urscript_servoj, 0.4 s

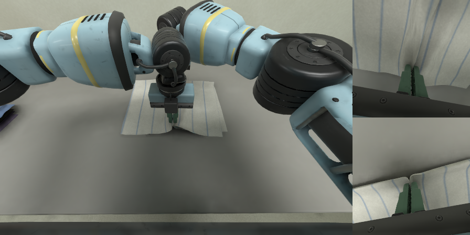R joints 131 -6 -100 40 -86 80 48, 693 7 40, 21 0 -98, -4 -100 0, 3. L joints 134 15 -94 97 -82 86 80, 486 11 41, 0 -1 -100, -3 -100 1, 4. Torso joints 279. Base. Head 0 52. Camera 228 0 373, 62 0 -78, 0 -100 0
servoj([2.2951, -0.1039, -1.7419, 0.6900, -1.5086, 1.3999, 0.8328]) # right
rq_move(247) # right
servoj([2.3337, 0.2702, -1.6482, 1.7005, -1.4298, 1.5063, 1.3905]) # left
rq_move(246) # left
set_torso([0.279])
set_base([0.000, 0.000, 0.0000])
set_head([0.0016, 0.9017])

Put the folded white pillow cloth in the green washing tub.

servoj([2.3938, -0.0586, -1.7124, 0.7066, -1.4592, 1.5340, 1.0137]) # right
rq_move(255) # right
servoj([2.4169, 0.3254, -1.5651, 1.7114, -1.3372, 1.6080, 1.1371]) # left
rq_move(241) # left
set_torso([0.280])
